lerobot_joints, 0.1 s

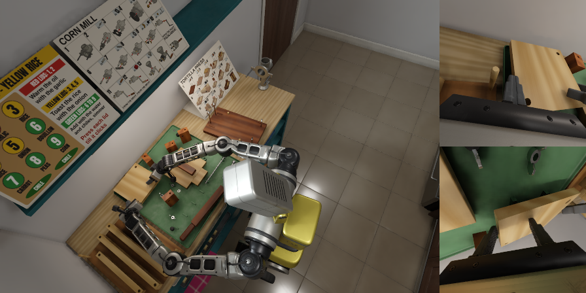R joints 86 0 -103 37 -91 37 38, 706 24 64, 58 33 -74, -16 94 30, 66. L joints 77 27 -87 44 -82 28 -8, 744 195 64, 71 -36 -60, -34 -93 15, 0. Torso joints 397. Base. Camera 45 290 1279, 28 -41 -87, -91 -41 -9
{"right_j1.pos": 85.6, "right_j2.pos": -0.4, "right_j3.pos": -102.6, "right_j4.pos": 36.9, "right_j5.pos": -90.6, "right_j6.pos": 37.2, "right_j7.pos": 37.9, "right_grip.pos": 60, "left_j1.pos": 77.4, "left_j2.pos": 26.6, "left_j3.pos": -86.8, "left_j4.pos": 44.4, "left_j5.pos": -81.6, "left_j6.pos": 28.3, "left_j7.pos": -7.6, "left_grip.pos": 0, "t1.pos": 397.0, "forward.pos": 0.0, "left.pos": 0.0, "turn_left.pos": 0.0}

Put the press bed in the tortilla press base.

{"right_j1.pos": 88.9, "right_j2.pos": 0.8, "right_j3.pos": -101.1, "right_j4.pos": 41.2, "right_j5.pos": -89.4, "right_j6.pos": 38.9, "right_j7.pos": 38.0, "right_grip.pos": 58, "left_j1.pos": 80.9, "left_j2.pos": 27.9, "left_j3.pos": -87.4, "left_j4.pos": 49.3, "left_j5.pos": -82.4, "left_j6.pos": 30.5, "left_j7.pos": -3.5, "left_grip.pos": 0, "t1.pos": 397.3, "forward.pos": -0.1, "left.pos": 0.0, "turn_left.pos": 0.0}
